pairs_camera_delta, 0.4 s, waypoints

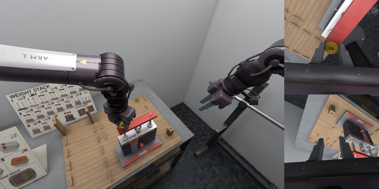R 262 44 535, -35 52 78, -43 65 -63, 34. L -82 128 512, 0 72 70, 87 35 -36, 30. Base. Camera 761, 0 -72 -70

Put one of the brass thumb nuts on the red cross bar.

R: position x=+0 y=+0 z=+0 rotation rx=+0.0 ry=+0.0 rz=+0.0 | L: position x=-1 y=+2 z=+1 rotation rx=-0.1 ry=+13.3 rz=+12.9 grip=-30 | base forward=+0 left=+0 turn_left=+0.0
